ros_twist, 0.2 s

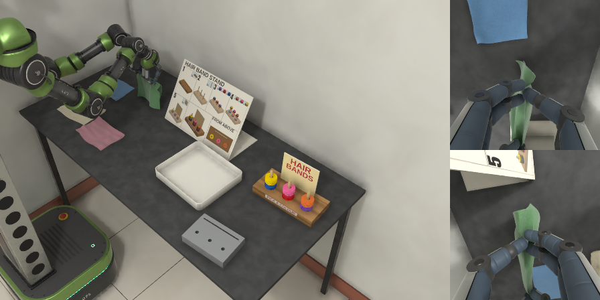R 703 -63 937, 5 0 -100, -100 7 -5, 0, tips 0 -5 143, 12 7 145, -12 7 145. L 711 56 937, 5 0 -100, 100 -7 5, 0, tips 0 5 142, 12 -7 145, -12 -7 144. Base. Camera -388 -1565 2214, 52 50 -69, 69 -73 0

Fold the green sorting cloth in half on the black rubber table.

right_twist: {linear: {x: 0.000, y: 0.000, z: 0.000}, angular: {x: 0.00, y: 0.00, z: 0.00}}
right_gripper: {position: 0.000}
right_thumb: {thumb_x: 0.000, thumb_y: 0.000, thumb_z: 0.000}
right_index: {index_x: 0.000, index_y: 0.000, index_z: 0.000}
right_middle: {middle_x: 0.000, middle_y: 0.000, middle_z: 0.000}
left_twist: {linear: {x: 0.000, y: 0.000, z: 0.000}, angular: {x: 0.00, y: 0.00, z: 0.00}}
left_gripper: {position: 0.000}
left_thumb: {thumb_x: 0.000, thumb_y: 0.000, thumb_z: 0.000}
left_index: {index_x: 0.000, index_y: 0.000, index_z: 0.000}
left_middle: {middle_x: 0.000, middle_y: 0.000, middle_z: 0.000}
cmd_vel: {linear: {x: 0.000, y: 0.000}, angular: {z: 0.00}}
